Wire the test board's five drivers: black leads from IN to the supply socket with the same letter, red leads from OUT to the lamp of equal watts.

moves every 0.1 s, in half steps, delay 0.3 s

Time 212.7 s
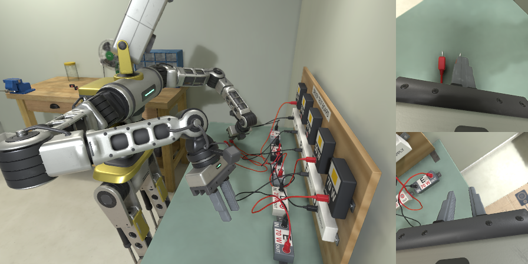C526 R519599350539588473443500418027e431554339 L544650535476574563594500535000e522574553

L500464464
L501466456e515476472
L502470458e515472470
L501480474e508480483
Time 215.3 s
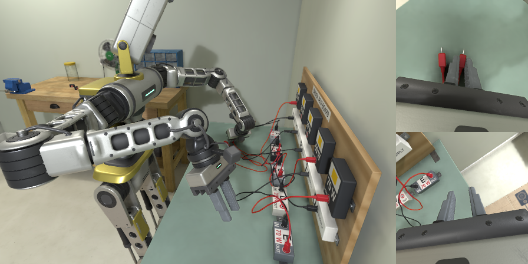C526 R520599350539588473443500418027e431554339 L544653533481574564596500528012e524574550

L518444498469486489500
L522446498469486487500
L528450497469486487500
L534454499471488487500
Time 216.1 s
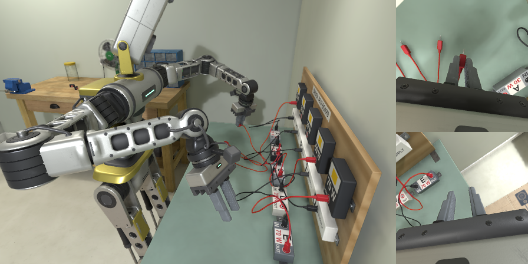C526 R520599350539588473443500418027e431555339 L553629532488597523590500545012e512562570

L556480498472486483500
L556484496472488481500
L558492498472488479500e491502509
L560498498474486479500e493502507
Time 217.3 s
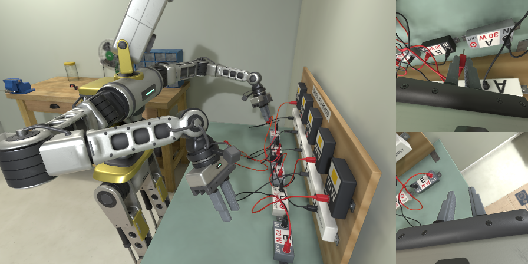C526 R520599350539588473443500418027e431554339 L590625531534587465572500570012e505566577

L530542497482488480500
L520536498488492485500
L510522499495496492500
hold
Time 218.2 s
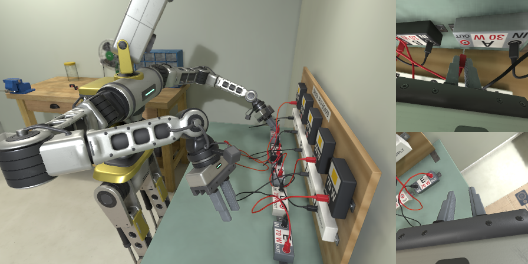C526 R520599350539588473443500418027e431554339 L601638529557568454563500578012e505576576

L498516500
L498516498
L500510500
L502510500
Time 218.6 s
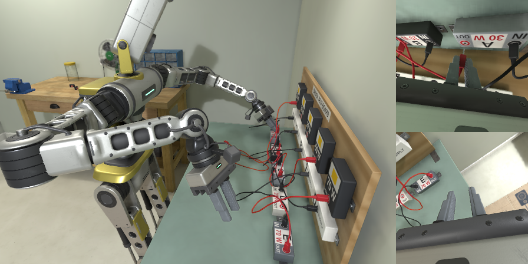C526 R520599350539588473443500418027e431554339 L600639530557568454563500578012e504577576

L500512500
L500520500
L500530500e509510491
L500532500
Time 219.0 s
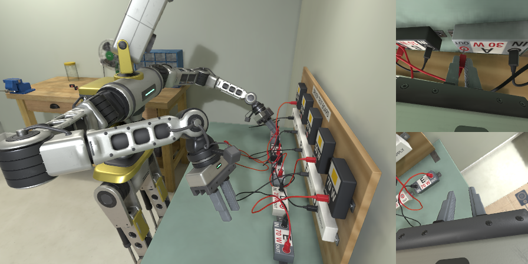C526 R520599350539588473443500418027e431554339 L600641529557568454563500578012e505578575

L500534500
L500538500
L500544500
L500546500
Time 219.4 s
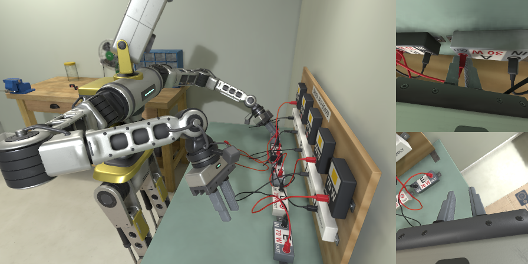C526 R519599350539588473443500418027e431554339 L600644530558567454562500578012e505580574

L500542500
L500522500
L500502498
L500498498
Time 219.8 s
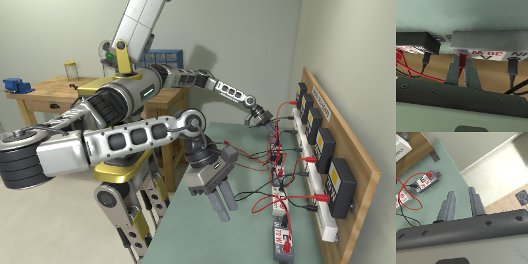C526 R519599349539588473443500418027e431554339 L600644530559565453562500578012e505581574

hold
hold
hold
L500502500500500502504
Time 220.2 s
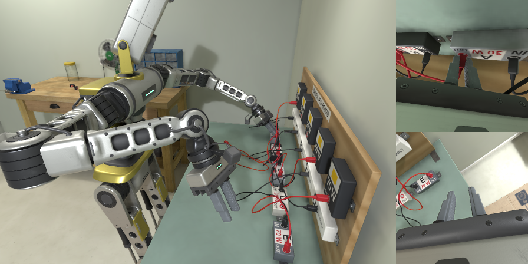C526 R520600350539588473443500418027e431554339 L601644529557568454563500578012e505579575

L498506500500500502512
L498508500
L498498502
L481474514
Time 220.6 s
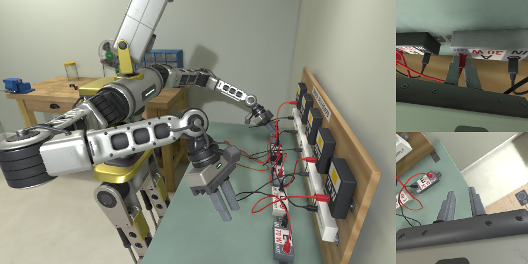C526 R520599350539588473443500418027e431554339 L600644529557568454563500578023e505579574

L462450526
L453444527507504507500
L450450523514506519503
L453460517521508524500
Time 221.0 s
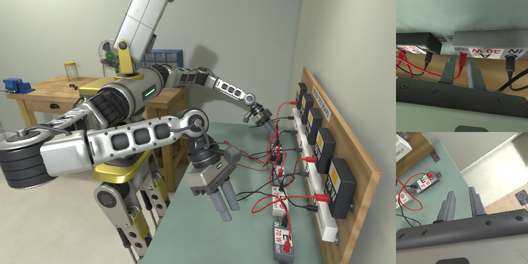C526 R520599350539588473443500418027e431554339 L598641531557569455562500578024e504578576

L457466512523510526500
L456470506523510528500
L454472501525508528500e510474497
L453476495525508528500
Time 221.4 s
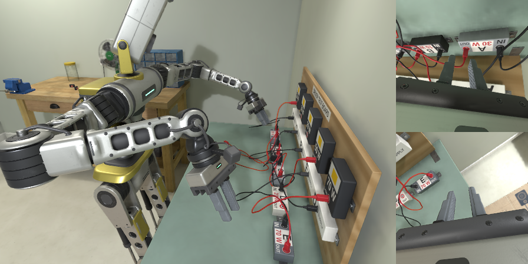C526 R520599350539588473443500418027e431554339 L587631536545580461566499575027e497570583

L453478489525508526500
L450486485527510525500
L450488481527510525500
L450492479527508525500
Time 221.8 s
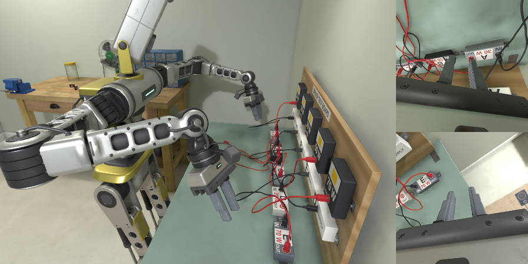C526 R520599350539588473443500418027e431554339 L577625536525593475571500571027e498565582

L450498479527508525500
L450502479527510525500
L452506479527510523500
L452510479529508523500
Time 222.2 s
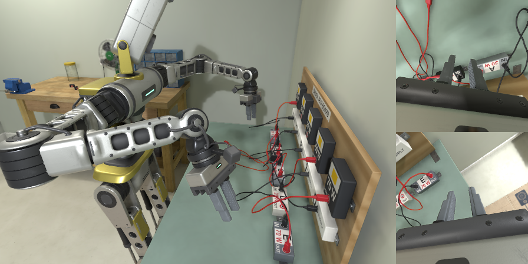C526 R520599350539588473443500418027e431554339 L564622532504600496576500565027e505562577

L452514481529508523500
L452518481528510521500
L454522481528510521500
L456528482530508521500
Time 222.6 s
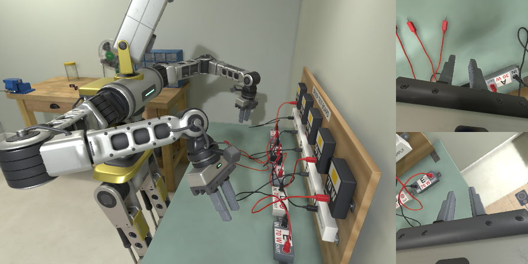C526 R520599350539588473443500418027e431554339 L555624528489598515580500560027e510562572

L460532486530508521500e535510450
L465538490530508519500e534508444
L471542493528508517500e534508438
L481544496524508516500e527514445
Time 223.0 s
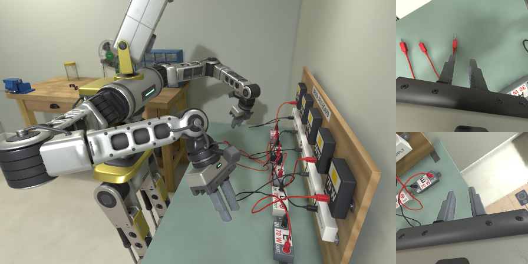C526 R520599350539588473443500418027e431554339 L544630524474588541584500554027e520564559

L490540499517506512500e518520458
L494524501
L498506500502500500500
hold
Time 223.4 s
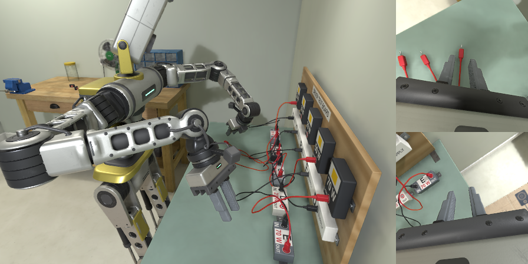C526 R520600350539588473443500418027e431554339 L540638523468576556587500549027e525565550

hold
L492528523500492500500
L484554542500482500500
L484556538500486500500
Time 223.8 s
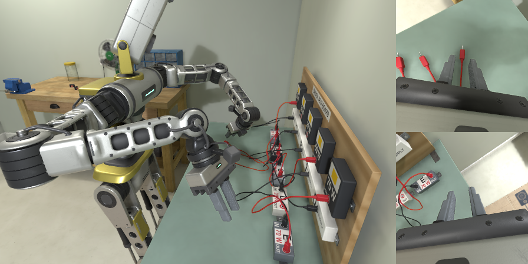C526 R520599350539588473443500418027e431554339 L539640523467574558587500549027e526567547

L490542519
L495528507500500500500
L498516502
L500508500
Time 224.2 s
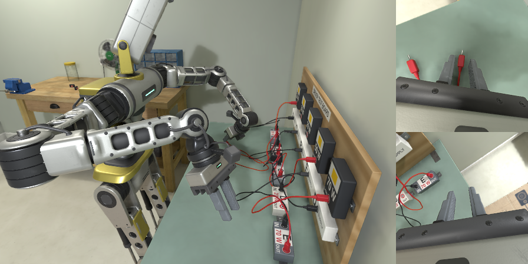C526 R520599350539588473443500418027e431554339 L536650529463574556583500556027e524572551

hold
hold
L500500500500500500473
hold
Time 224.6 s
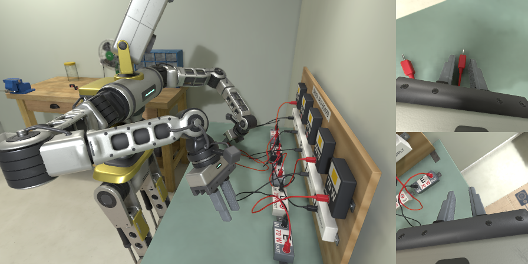C526 R520599350539588473443500418027e431554339 L536653530462574556583500556027e523574551

hold
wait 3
L502476500500510498500
L504452498498520496500
L506444495497528494500e499460510
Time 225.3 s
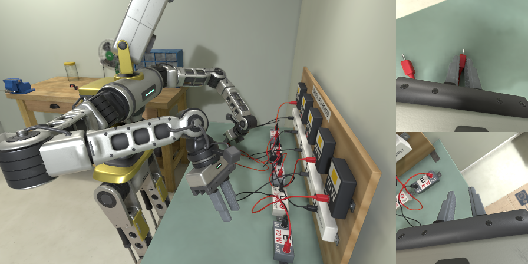C526 R520599350539588473443500418027e431554339 L536653530462574556583500556012e523574551

L508448495497532494500
L509450493498536496500
L511452491498536496500
L513452491497536494500
